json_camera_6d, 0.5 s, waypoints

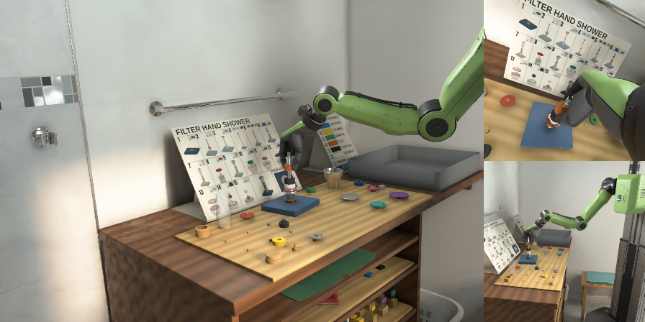R 140 11 1274, -11 99 9, -56 -14 82, 15, tips 15 25 124, 15 65 125, 6 45 63, -10 43 56. Base. Camera 427, -6 -98 -21
{"arm": {"position": [0.140, 0.011, 1.274], "rotation": [-0.822, -0.042, -0.568, -0.559, -0.137, 0.818], "gripper": 0.015, "thumb": [0.015, 0.025, 0.124], "index": [0.015, 0.065, 0.125], "middle": [0.006, 0.045, 0.063], "ring": [-0.010, 0.043, 0.056]}, "base": [0.000, 0.000, 0.000]}

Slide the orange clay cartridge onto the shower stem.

{"arm": {"position": [0.142, 0.037, 1.280], "rotation": [-0.810, -0.045, -0.584, -0.573, -0.143, 0.807], "gripper": 0.001, "thumb": [0.016, 0.040, 0.120], "index": [0.017, 0.051, 0.121], "middle": [0.006, 0.045, 0.063], "ring": [-0.010, 0.043, 0.056]}, "base": [0.000, 0.000, -0.001]}
